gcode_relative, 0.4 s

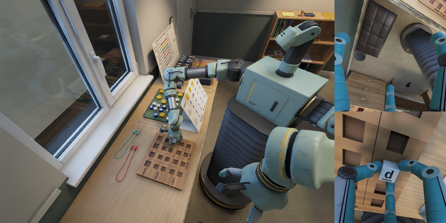R 413 -317 842, 3 -6 -100, -93 -36 -1, 32, tips 0 -24 146, 21 12 146, -20 12 146. L 560 209 1352, 0 0 -100, 0 -100 0, 142, tips 0 82 147, 71 -41 147, -71 -41 147. Base. Camera 776 196 1820, -37 -58 -73, -81 59 -6

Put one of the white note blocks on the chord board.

T1 G91 G1 X-0.1 Y0.6 Z-1.6 A0.0 B0.0 C0.0 S33.2
T1 M100 (thumb) 0.0 -7.3 1.9
T1 M100 (index) 7.9 6.4 3.0
T1 M100 (middle) -6.1 3.6 2.0
